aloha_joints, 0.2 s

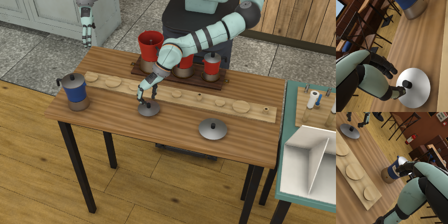R joints 28 94 -19 124 92 -63 49, 456 -336 972, 0 0 -100, 97 25 0, 81, tips 13 -22 96, 18 101 97, 3 102 98. L joints 90 23 -86 64 86 -47 40, 613 -57 861, 0 0 -100, -76 65 0, 28, tips 12 -19 105, 18 -59 105, 3 -59 105. Torso joints 225. Base. Camera 1501 292 1788, -66 -20 -73, -28 96 -1
[1.579, 0.407, -1.509, 1.112, 1.496, -0.818, 0.706, 0.34, 0.012, -0.019, 0.105, 0.018, -0.059, 0.105, 0.003, -0.059, 0.105, 0.480, 1.646, -0.324, 2.160, 1.609, -1.107, 0.863, 1.00, 0.013, -0.022, 0.096, 0.018, 0.101, 0.097, 0.003, 0.102, 0.098, 0.225, 0.000, 0.000, 0.000]

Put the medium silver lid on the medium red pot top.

[1.558, 0.391, -1.551, 1.097, 1.450, -0.750, 0.717, 0.34, 0.013, -0.019, 0.105, 0.018, -0.060, 0.105, 0.003, -0.059, 0.105, 0.481, 1.648, -0.322, 2.161, 1.611, -1.107, 0.863, 1.00, 0.013, -0.022, 0.096, 0.018, 0.101, 0.096, 0.004, 0.102, 0.098, 0.225, 0.000, 0.000, 0.000]
